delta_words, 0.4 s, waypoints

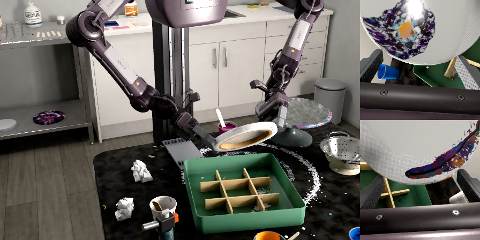R 90 606 1152, 73 40 -55, -20 -65 -74, 110. L 267 588 1196, -28 51 -82, -40 71 58, 110. Base. Camera 819, -1 41 91, 100 2 0

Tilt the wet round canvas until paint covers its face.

R right 9 down 1 away 6 tipaway 1 tipright 2 L left 8 up 3 near 3 tipaway 1 cw 4 tipright 2 close 1
